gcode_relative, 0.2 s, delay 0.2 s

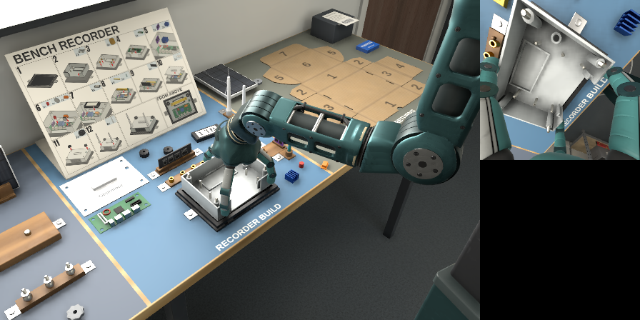R 373 170 847, 5 -2 -100, -96 -28 -4, 148, tips 0 -101 144, 66 38 152, -66 38 153. Base. Camera -226 462 1486, 68 -34 -65, -44 -90 1

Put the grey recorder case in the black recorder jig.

G91 G1 X-2.3 Y1.2 Z-0.4 A0.2 B0.2 C0.0 S138.0
